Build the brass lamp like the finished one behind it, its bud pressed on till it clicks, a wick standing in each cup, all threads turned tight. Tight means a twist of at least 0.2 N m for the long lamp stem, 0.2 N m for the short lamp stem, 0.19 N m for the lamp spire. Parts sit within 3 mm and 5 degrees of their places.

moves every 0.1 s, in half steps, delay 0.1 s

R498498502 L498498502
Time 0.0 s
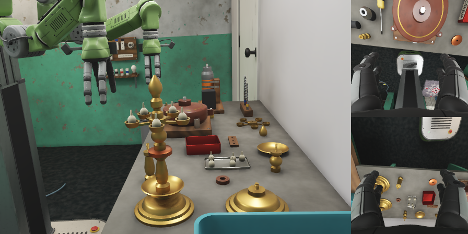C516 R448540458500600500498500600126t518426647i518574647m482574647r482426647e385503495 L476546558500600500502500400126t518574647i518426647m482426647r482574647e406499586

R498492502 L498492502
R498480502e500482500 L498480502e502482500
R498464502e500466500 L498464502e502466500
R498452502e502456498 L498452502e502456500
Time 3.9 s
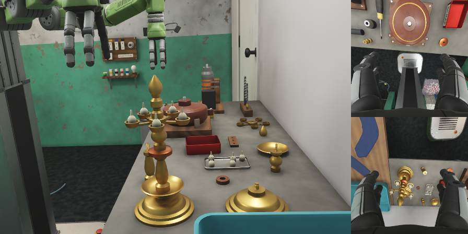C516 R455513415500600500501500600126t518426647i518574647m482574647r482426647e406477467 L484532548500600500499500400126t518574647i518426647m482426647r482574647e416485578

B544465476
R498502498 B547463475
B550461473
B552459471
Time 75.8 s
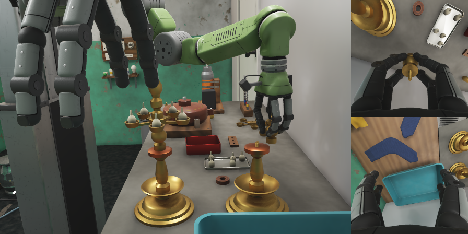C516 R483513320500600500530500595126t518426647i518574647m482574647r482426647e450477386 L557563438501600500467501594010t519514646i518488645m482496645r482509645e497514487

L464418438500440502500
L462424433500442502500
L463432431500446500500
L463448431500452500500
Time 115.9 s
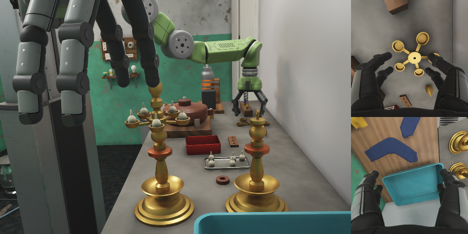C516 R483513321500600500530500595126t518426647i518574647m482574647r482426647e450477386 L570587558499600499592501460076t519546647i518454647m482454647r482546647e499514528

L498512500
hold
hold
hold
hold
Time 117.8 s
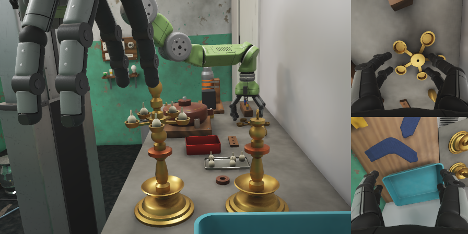C516 R483513321500600500530500595126t518426647i518574647m482574647r482426647e451477386 L567592558500600500592500462076t519546647i518454647m482454647r482546647e497516528

L500522500
L500512502
L498504502
hold
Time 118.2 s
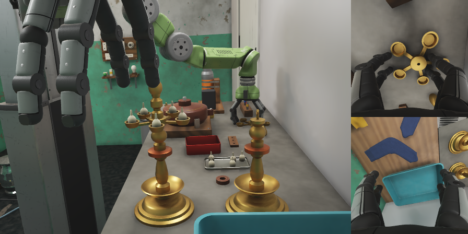C516 R483513321500600500530500595126t518426647i518574647m482574647r482426647e451477386 L568595558500600500592500462076t519546647i518454647m482454647r482546647e498516528

hold
Lt500497500i500502500m500503500r500497500
Lt500491500i500508500m500508500r500492500
Lt500488500i500512500m500512500r500488500
Lt500488500i500512500m500512500r500488500
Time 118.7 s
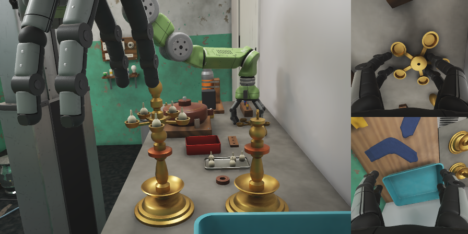C516 R483513321500600500530500595126t518426647i518574647m482574647r482426647e451477386 L568595558500600500592500462072t519543647i518455647m482455647r482544647e498516528

L498502500t500501500i500510500m500505500r500495500
Lt500499500i500503500
Lt500494499i500510499m500509499r500492499
Lt500488498i500515498m500514498r500486498
Lt500488498i500517497m500516497r500484497
Li500517497
hold
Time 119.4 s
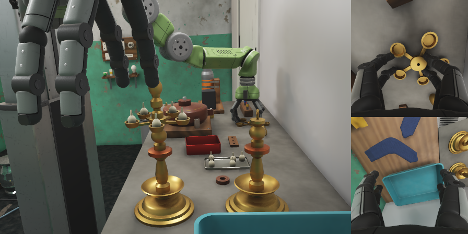C516 R483513321500600500530500595126t518426647i518574647m482574647r482426647e451477386 L568595558500600500592500462058t519536647i518461647m482463646r482536646e498516528

hold
L498488500
L496470497
L495450483500496500500
L491434462500490500500
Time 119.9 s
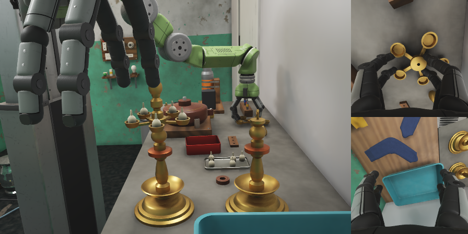C516 R483513321500600500530500595126t518426647i518574647m482574647r482426647e451477386 L567591557500600500592500462058t519536647i518462646m482463646r482536646e497516527

L486430438500486500500
L482432419500486500500
L479436410498484500500
L480440408498482500500
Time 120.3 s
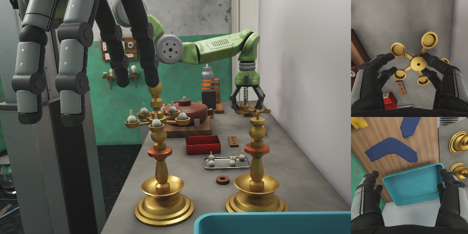C516 R483513321500600500530500595126t518426647i518574647m482574647r482426647e450477386 L564577543501600501596500471058t519536647i518462646m482463646r482536646e491517521

L482444407498480500500
L482446405498478502500
L481448404498478502500
L479450404500478500500
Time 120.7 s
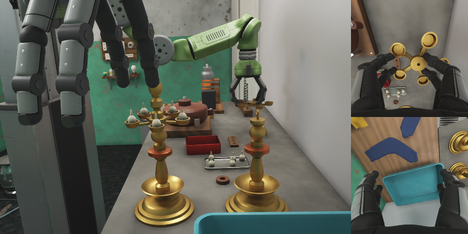C516 R483513321500600500530500595126t518426647i518574647m482574647r482426647e451477386 L560565522501600500599500487058t519536647i518462646m482463646r482536646e484517515

L479448402500478500500
L481448402498476502500
L481450402498476502500
L481452402498476500500
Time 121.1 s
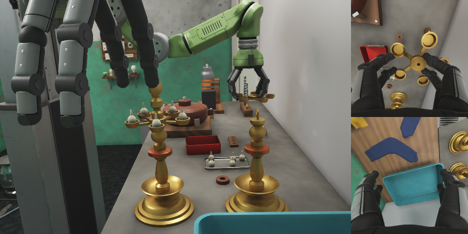C516 R483513321500600500530500595126t518426647i518574647m482574647r482426647e451477386 L556555501500600501600500504058t519536647i518462646m482463646r482536646e482515511

L481454402498474500500
L483452403498474500500
L483452403498476500500
L483456401498476500500
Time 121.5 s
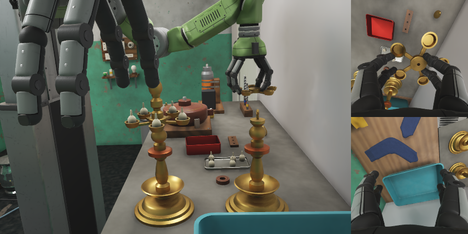C516 R483513321500600500530500595126t518426647i518574647m482574647r482426647e451477386 L552545479501600501597499523058t519536647i518462646m482463646r482536646e484511506

L485458401498476500500
L485458401498476502500
L483462401498476502500
L484464399498478500500
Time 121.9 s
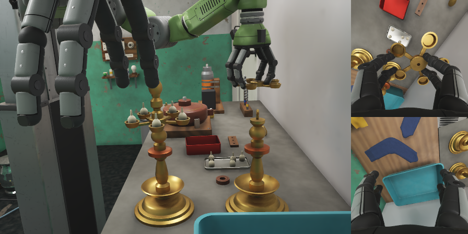C516 R483513320500600500530500595126t518426647i518574647m482574647r482426647e451477386 L548537457500600501591500541058t519536647i518462646m482463646r482536646e488503498

L481468400498478498500
L480472398498478500500
L478476398498480500500
L475480399498480500500
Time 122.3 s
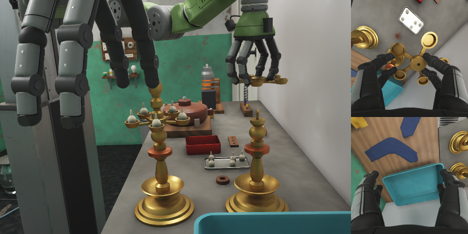C516 R483513320500600500530500595126t518426647i518574647m482574647r482426647e450477386 L544531434500600501583500555057t519536647i518462646m482463646r482536646e492496486

L475486403498482500500
L476490407498484500500
L478498416498486500500
L480506427498488498500
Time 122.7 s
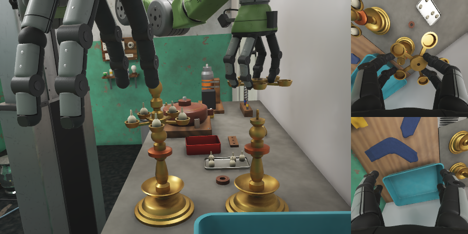C516 R483513320500600500530500595126t518426647i518574647m482574647r482426647e450477386 L539529412500600501575500566057t519536647i518462646m482463646r482536646e496493472

L485516444498492498500
L488522461496494499500
L492526480496494499500
L497524495
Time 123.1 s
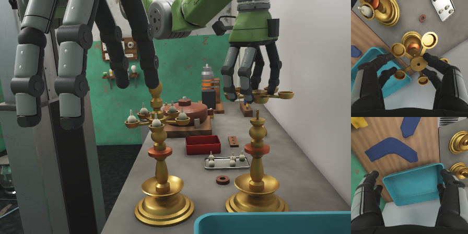C516 R483513320500600500530500595126t518426647i518574647m482574647r482426647e450477386 L536533400500600501570500571057t519536647i518462646m482463646r482536646e496495463

L500516502
L499508504
L499502504500500500500
hold
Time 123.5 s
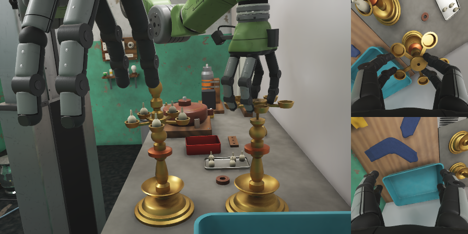C516 R483513321500600500530500595126t518426647i518574647m482574647r482426647e450477386 L536537400500600500570500572057t519536647i518462646m482463646r482536646e496498462

hold
hold
Lt499490498i501516497m501514498r501485497
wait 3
Li501516497m501514498r501485497
Li501516497m501514498r501485497
Li501515498m501514498r501485497
Li501515498m501514498r501485497
Li501515498m501514498r501485497
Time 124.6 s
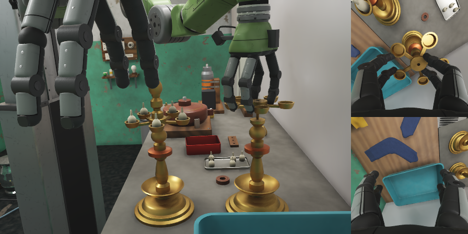C516 R483513320500600500530500595126t518426647i518574647m482574647r482426647e450477386 L536537400500600500570500572057t519536647i518462646m482463646r482536646e496498462

Li501516497m501514498r501485497
L499496504i501516497m501514498r501485497
L499494506i501516497m501514498r501485497
Li501516498m501514498r501485497
Li501515498m501514498r501485497
Li501515498m501514498r501485497
Li501516497m501514498r501485497
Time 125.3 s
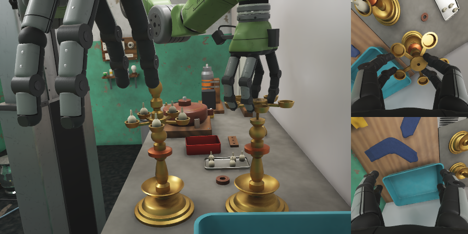C516 R483513320500600500530500595126t518426647i518574647m482574647r482426647e450477386 L536537400500600500570500572057t519536647i518462646m482463646r482536646e496498463

L497500504i501516497m501514498r501485497
L497504504i501516497m501514498r501485497
L497506504i501516498m501514498r501485497
L500506502i501515498m501514498r501485497
L500508502i501515498m501514498r501485497
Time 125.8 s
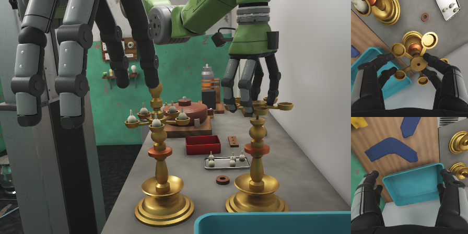C516 R483513320500600500530500595126t518426647i518574647m482574647r482426647e450477386 L536538400500600500570500572057t519536647i518462646m482463646r482536646e496498463

L497508504i501516497m501514498r501485497
L497508504i501516497m501514498r501485497
L497508504i501516497m501514498r501485497
L500506502i501516498m501514498r501485497
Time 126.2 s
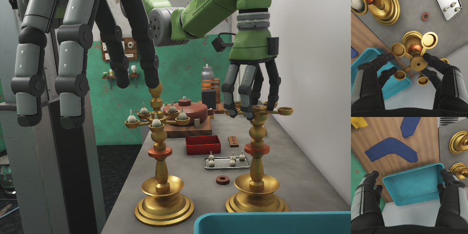C516 R483513320500600500530500595126t518426647i518574647m482574647r482426647e450477386 L536541400500600500570500572057t519536647i518462646m482463646r482536646e496499463

L500506502i501515498m501514498r501485497
L499508504i501515498m501514498r501485497
L497508504i501516497m501514498r501485497
L497504504i501516497m501514498r501485497
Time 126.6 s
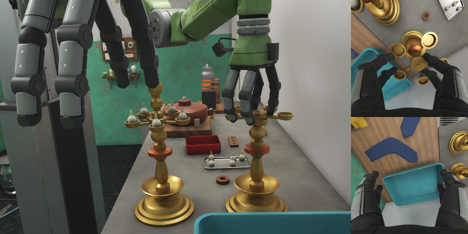C516 R483513320500600500530500595126t518426647i518574647m482574647r482426647e450477386 L536543400500600500570500572057t519536647i518462646m482463646r482536646e496500463

L497500504i501516497m501514498r501485497
Li501516498m501514499r501485498
Li501515498m501514498r501485497
Li501515498m501514498r501485497
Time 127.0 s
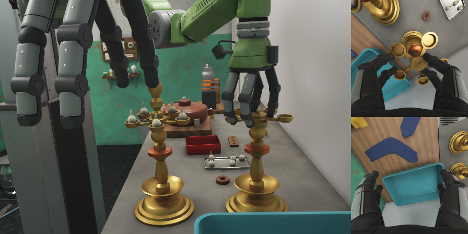C516 R483513320500600500530500595126t518426647i518574647m482574647r482426647e450477386 L536544400500600500570500572057t519536647i518462646m482463646r482536646e495501464

L499500504t500495499i501508499m501507499r501492499
Lt500501500i500501500m500500499r500500501
Li500499500m500499500r500501500
Lt500502500i500499500m500499500r500502500
